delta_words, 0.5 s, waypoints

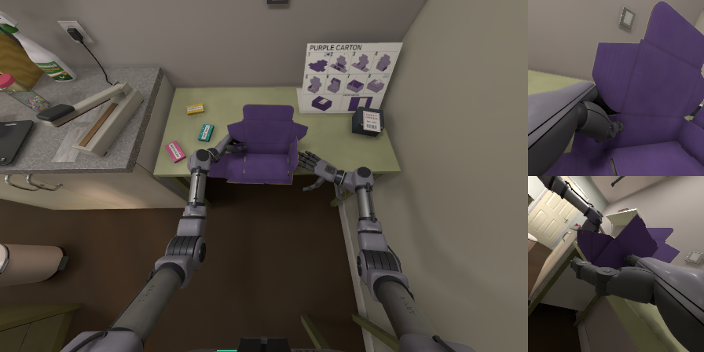R 193 748 348, -57 76 30, -68 -64 35, 93, tips 99 40 85, 30 143 97, 5 153 102, -20 145 98, -44 122 85. L -87 674 448, 84 53 14, 1 23 -97, 0, tips 16 -44 123, 21 -58 125, 5 -53 125, -11 -49 121, -29 -52 109. Base. Head 0 66. Camera 1511, 0 91 41, 100 0 0

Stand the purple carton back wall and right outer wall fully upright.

R right 0 tipaway 0t500500500i500500500m500500499r500500500l500500500 L up 1 near 6 tipaway 6t505467481i498522489m500513493r500504498l500500500 B500500500
